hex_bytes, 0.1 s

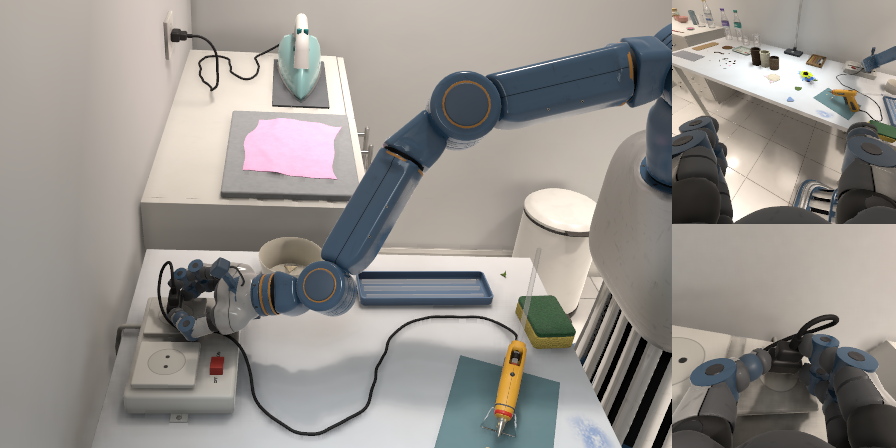R -174 679 820, -94 30 17, 7 -31 95, 24, tips 0 -23 114, 18 22 117, -16 26 118. L 766 472 621, -83 39 -41, -49 -12 86, 115, tips 0 72 116, 15 -71 117, -15 -71 117. Camera 753, 4 54 84, 100 -7 0

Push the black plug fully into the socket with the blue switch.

800800800800800800EA7800800800800800800800800800800800800800800800000800800800800800800800800800
